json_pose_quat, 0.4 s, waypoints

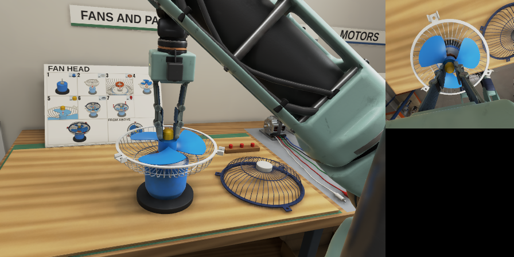R 461 232 201, 0 1 -100, 16 -99 -1, 26. Base. Camera -163 246 447, 93 -11 -36, -9 -99 7
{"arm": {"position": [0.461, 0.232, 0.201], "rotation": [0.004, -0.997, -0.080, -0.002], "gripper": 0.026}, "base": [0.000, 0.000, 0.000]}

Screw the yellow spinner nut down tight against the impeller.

{"arm": {"position": [0.462, 0.232, 0.201], "gripper": 0.041}}
